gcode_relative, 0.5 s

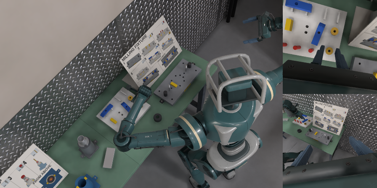R 317 -352 401, 61 60 -52, 77 -60 21, 110. L 461 286 110, 38 13 -92, 32 -95 0, 32. Base. Camera -376 571 1721, 46 -18 -87, -53 -84 -11

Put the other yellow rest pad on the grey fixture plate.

T2 G91 G1 X3.1 Y112.8 Z-9.7 A0.1 B-0.5 C-0.1 S32.2
